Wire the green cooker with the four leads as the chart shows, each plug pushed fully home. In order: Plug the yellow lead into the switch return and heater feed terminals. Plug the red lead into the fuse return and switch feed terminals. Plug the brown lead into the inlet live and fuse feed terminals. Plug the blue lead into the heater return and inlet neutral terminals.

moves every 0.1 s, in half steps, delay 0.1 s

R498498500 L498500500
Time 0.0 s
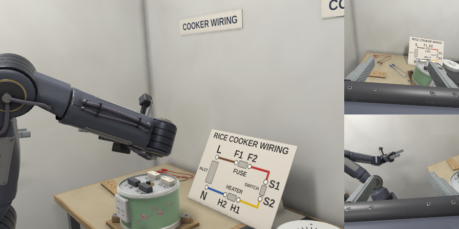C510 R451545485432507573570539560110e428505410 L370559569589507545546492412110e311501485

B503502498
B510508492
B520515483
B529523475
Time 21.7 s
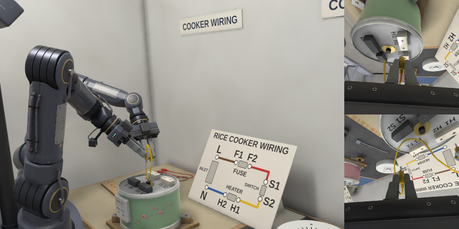C510 R474580538571571496506500600010e428500472 L476591571526579444592499540010e390516621

R497558494502506500500 L498516502
R498542496 L498512500
R498530500 L498506498
R498516498 L498502498
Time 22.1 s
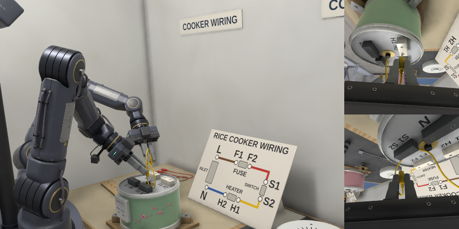C510 R474592537571570493510500599010e432501481 L476594571525579444592499540010e391517622

hold
hold
hold
hold
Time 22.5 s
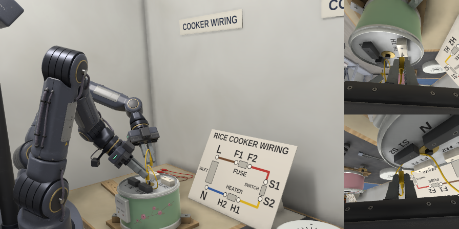C510 R474595537571571493510500599010e433501482 L476595571526579444592499540010e391517623

hold
R500498500
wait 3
R496500500498500500500 L498500500
R494502501496500500500 L498502500502500504500
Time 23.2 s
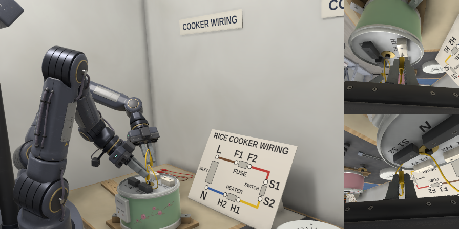C510 R474594537571571493510500599010e433501482 L476595571526579444592499540010e391517623

R492506503 L498506498
R496508500e498500514 L498510496502500504500
R498508498 L498512498
R498508498 L498510498
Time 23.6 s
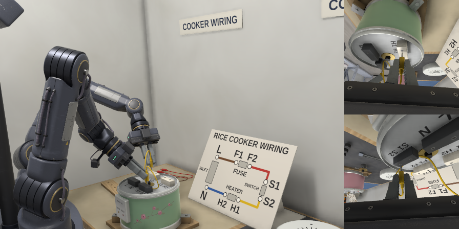C510 R473596537570571492510501599010e433501485 L476597571524580445591501540010e392518622

R498510498 L498510498
R498512498 L498512498
R498512498 L498512500
R498514498 L498512500
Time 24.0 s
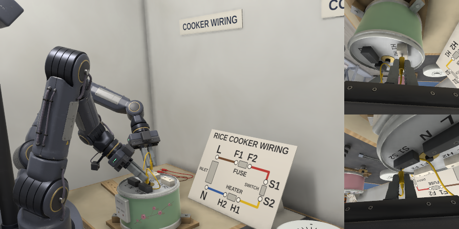C510 R473598537571570492510501599010e434501486 L475599571524580445591501540010e393518623

R498516498 L500514500
R498516498 L500516500
R500518498 L500518500
R500522498 L500522500
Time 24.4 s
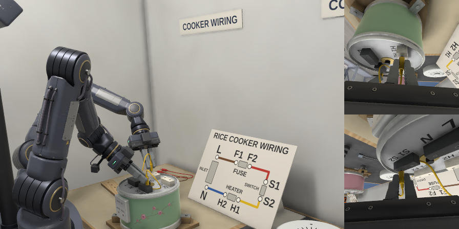C510 R473599537572569492511501599010e434502489 L475600571524580444592501540010e394519623

R500526498 L500524500
hold
hold
R500516500 L500516500
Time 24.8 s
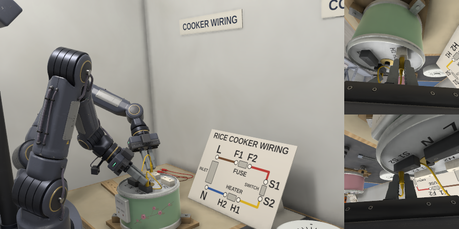C510 R473600537572568492511501599010e435502490 L475601571524579444592500540010e394520624

R500510500 L500510500
R500506500 L500506498
R498500498 L500500498
hold
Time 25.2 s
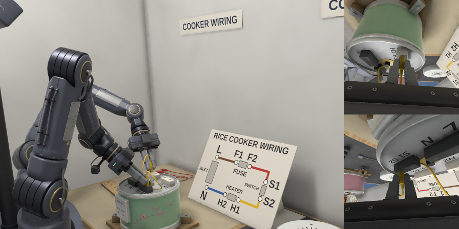C510 R473600537571570491511502599010e434502489 L475601571524580444592501540010e394520624

R498498498
hold
hold
R498498500500500500510 L500498500500500498510
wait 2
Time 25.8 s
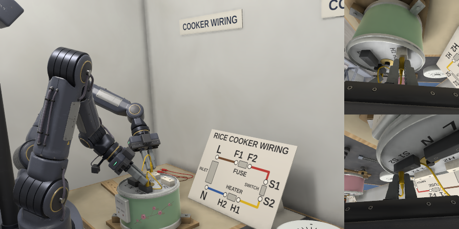C510 R473600537570570492510501599010e434502488 L475601571523580445592501540010e394519623

L498500498
R498500498
hold
R494496499 L498496502
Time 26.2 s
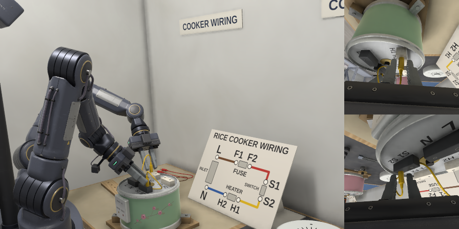C510 R473600537570570492510501599020e434502489 L476601572524580445592500540020e394519624

R482482500 L495484509
R466464502 L492472521502498500500
R446446502 L488460538502492500500
R434434502 L492454557500486500500
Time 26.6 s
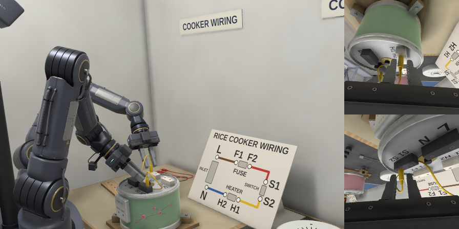C510 R470597538570570492510501599020e432501486 L475598574524580445591500541020e392518623

R431428498 L497454581500478500500
R437430493 L505460598500474500500
R450442486 L512472607500472500500
R468460484 L521486610500472500500
